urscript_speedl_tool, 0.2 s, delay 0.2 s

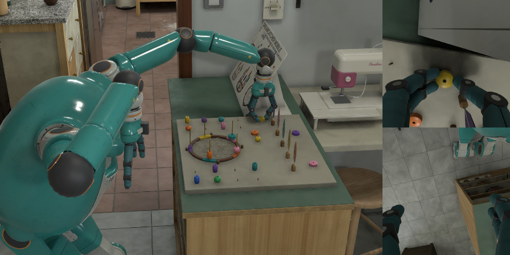R -156 771 1231, 0 100 0, 9 0 100, 126, tips 0 -75 146, 12 74 147, -12 74 147. L 264 957 1886, 0 100 -1, 98 0 20, 20, tips 0 18 146, 12 -18 147, -12 -19 147. Base. Camera 1826, 0 47 88, 100 1 0

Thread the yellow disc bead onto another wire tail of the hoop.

speedl(in_tool([0.000, 0.000, 0.000, 0.00, 0.00, 0.00]), a=5) # right
rq_move(0) # right
set_thumb([0.000, 0.000, 0.000]) # right
set_index([0.000, 0.000, 0.000]) # right
set_middle([0.000, 0.000, 0.000]) # right
speedl(in_tool([-0.015, -0.052, -0.131, 0.00, 0.00, 0.00]), a=5) # left
rq_move(249) # left
set_thumb([0.000, -0.010, -0.001]) # left
set_index([0.000, 0.000, 0.000]) # left
set_middle([0.000, 0.008, -0.001]) # left
set_base([0.000, 0.000, 0.00])
